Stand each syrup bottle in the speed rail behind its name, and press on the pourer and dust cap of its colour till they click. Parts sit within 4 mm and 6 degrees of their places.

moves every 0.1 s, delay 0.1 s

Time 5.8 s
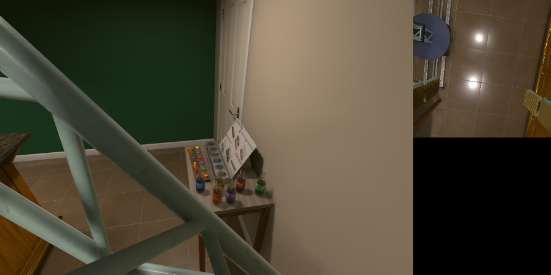C532 R388661265500600500401500483176e452478258

hold
B503500500
B510500500
B519500500
B529500500
B539500500
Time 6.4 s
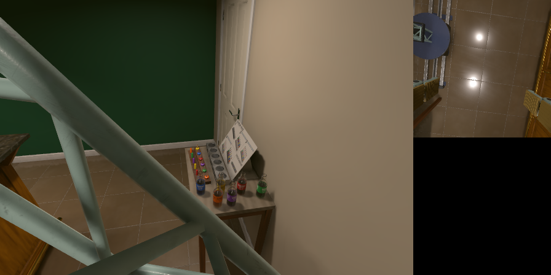C532 R388661265500600500401500483176e452478257

B547500500
B553500500
B557500500
B561500500
B563500500
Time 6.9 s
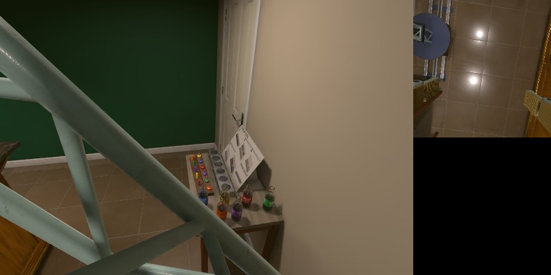C532 R388661265500600500401500483176e453478255

B564500500
B563499500
B560499500
B556500500
B551501500
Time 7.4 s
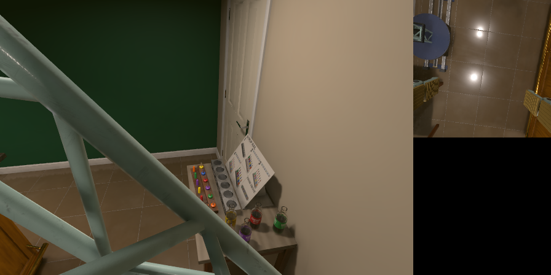C532 R388661265500600500401500483176e453478255

B544500500
B536499500
B527500500
B518500500
B508500500
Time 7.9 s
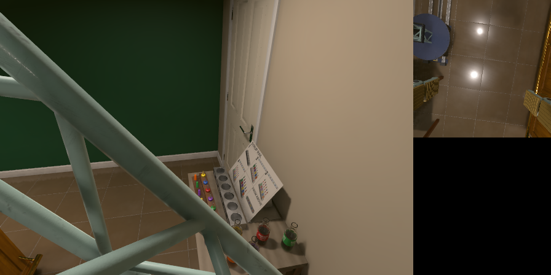C532 R388661265500600499401500483176e453478257

hold
hold
hold
hold
hold
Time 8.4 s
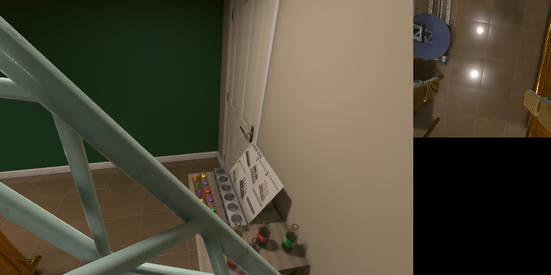C532 R388661265500600500401500483176e452478258

hold
R501501514500503500460
R502503530501505500460
R506505544501507499460
R510505550501509499460
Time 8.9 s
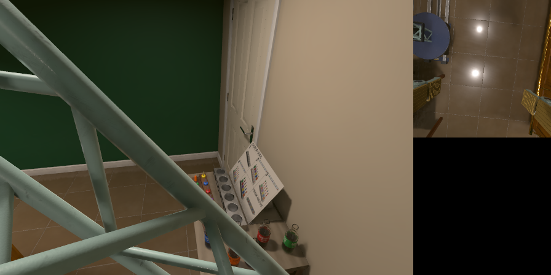C532 R389662274500600501401500488163e452478261

R515505552501510499460
R521505551502510499460
R526505548503510499460
R531505546503510499460
R535504543503510499460
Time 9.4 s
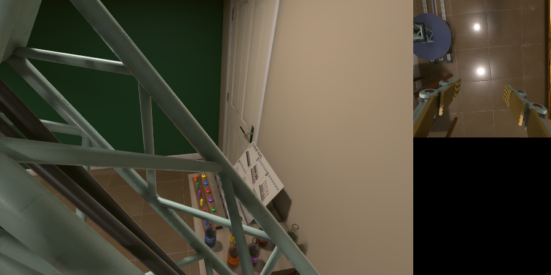C532 R399665301502600501400502507091e454479279

R538504540503510499466
R541504537503510498500
R543504536503510498500
R544504534503510498500
R546503531503510497500
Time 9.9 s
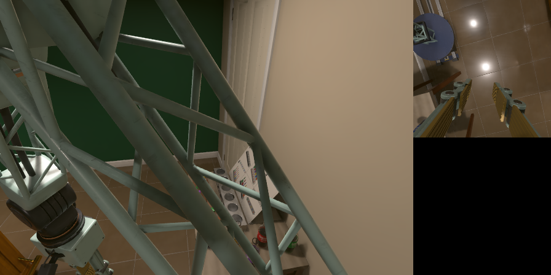C532 R420667322503600502403502525050e463477293

R547503529503510497500
R548503528503510497500
R550503527503510497500
R549503525503510497500
R550503524503510497500
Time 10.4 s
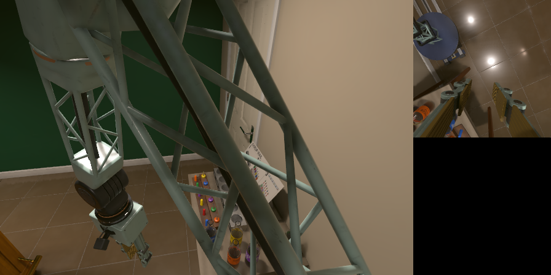C532 R446669338505600504410503543050e474475306

R551502523502510497500
R551502522502509497500
R551502522502510497500
R551502520502510497500
R552502520503510497500
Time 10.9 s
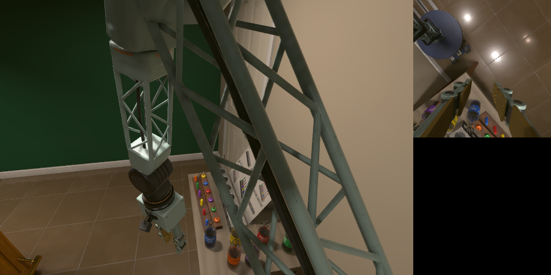C532 R473671350507600504420503559050e488474318

R552502519503510497500
R552501519502510497500
R553501518502510496500
R553501517502510496500
R552501517502510496500
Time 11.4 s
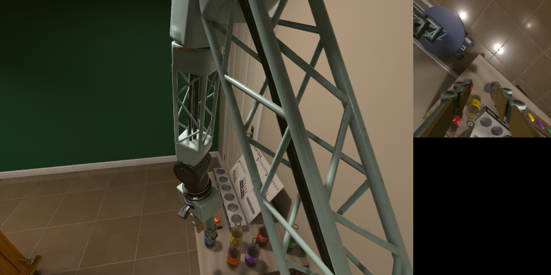C532 R502673360510599505432503573050e505474330

R553500517502510497500
R553500516502510497500
R553500516502510496500
R553500516502510496500
R553500516502510497500
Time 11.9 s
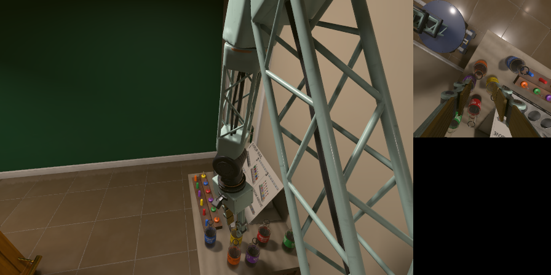C532 R531674369513599505447503585050e525475340

R554499515502510497500
R553499515502510496500
R553499515502510496500
R554500515502509496500
R554500514501510497500
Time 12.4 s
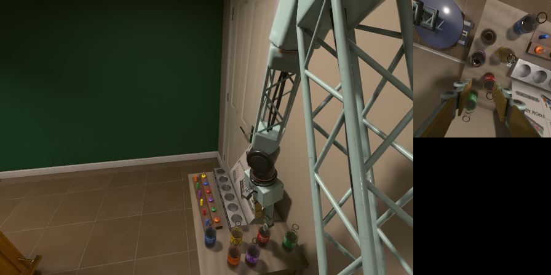C532 R560675377515599504464502593050e546477345

R553499513501510497500
R554499514502510497500
R552499513502509496500
R543499511502508497500
R530498508501506497500
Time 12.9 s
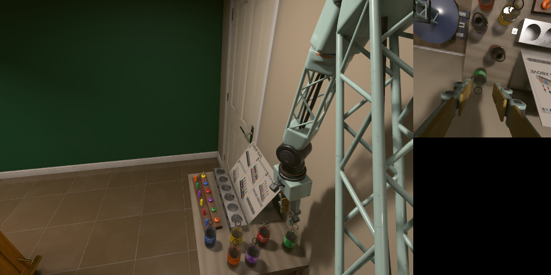C532 R588677383517598503481500598050e566480348

R516498505
hold
R500498502
hold
hold
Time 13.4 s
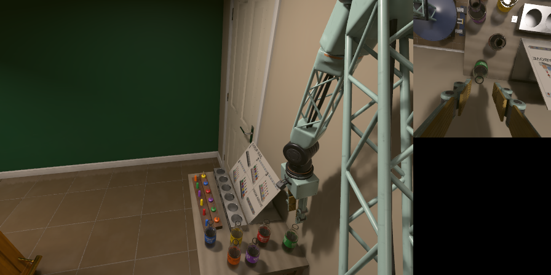C532 R594676385519598503485500599050e571481348

R504510499
R507521496
R507528497
R505528497
R503527498
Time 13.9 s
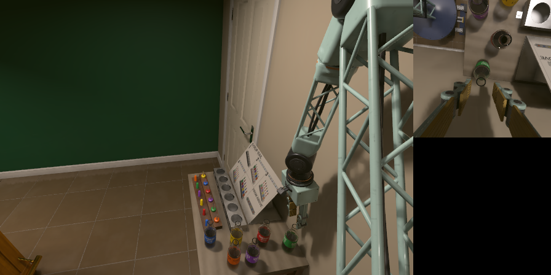C532 R596686384520598503485501599050e574486355

R502526500
R501522500
R500515501
R500509501501499500460
R500504500501499500460
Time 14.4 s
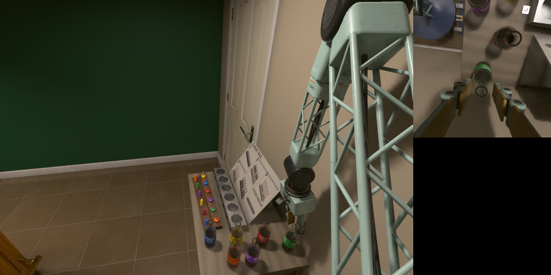C532 R597698383520598503484500599050e577497365

R501502500500500500460
R501501501500500501460
R500500500500500501466
hold
hold
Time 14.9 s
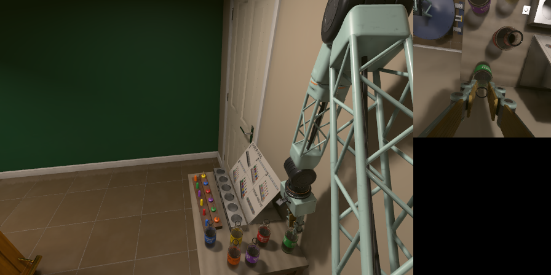C532 R597698383519598503484500599025e578498366

R500500500
hold
hold
R500486500501500498500
R500471500501500497500
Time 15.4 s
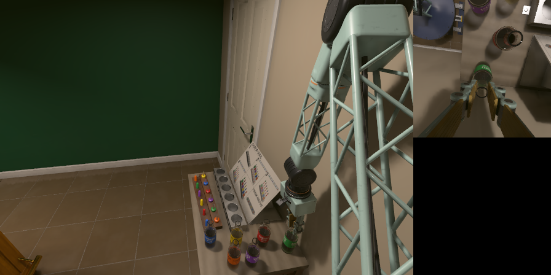C532 R597698383519598503484500599025e578498366

R499455499502499495500
R499447501504499492500
R497444501504499491500
R494445502504499491500
R486451506503497492500
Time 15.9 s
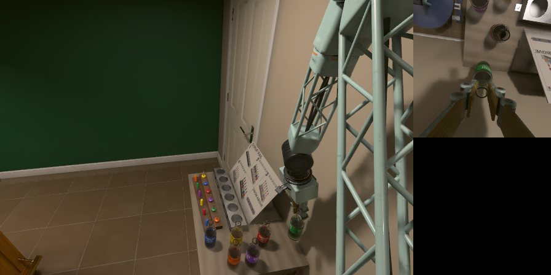C532 R597675384529595509482496598025e568480349

R476457511503495493500
R465470517501494493500
R457484521498492494500
R453497526497492495500
R454503530497493496500
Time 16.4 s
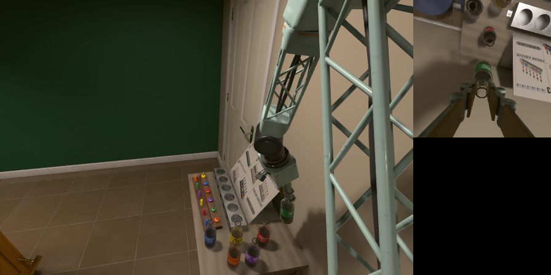C532 R580656391541590513471499596025e549470335

R458506536499494496500
R463507540500496497500
R469508544500498498500
R475509548501500499500
R479509551502501499500
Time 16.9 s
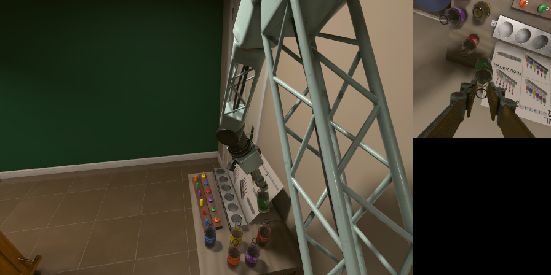C532 R559660411547588510467507594025e531480348

R482508552502501499500
R483507552502502500500
R484508552503502500500
R484508552503503501500
R484508553503503502500
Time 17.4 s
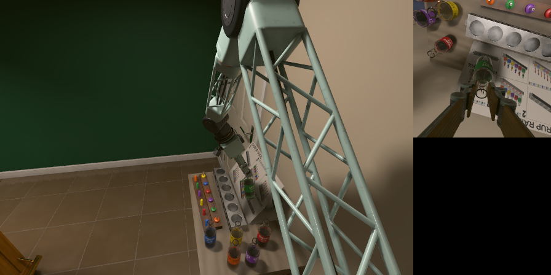C532 R548665439548588505473509596025e524495363

R484508553503503503500
R484508552503503503500
R484508552503502504500
R484509552503502505500
R485509552503503506500
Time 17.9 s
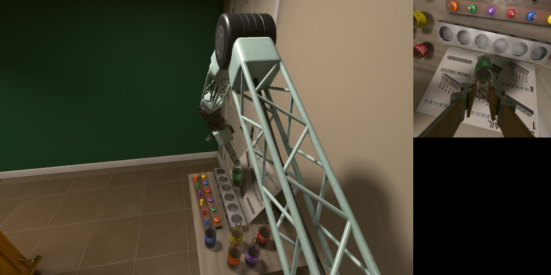C532 R538670466542591500480509597025e522514378

R485509553504502507500
R485509553504501507500
R485508552505501508500
R484508552505501509500
R486508550505501509500
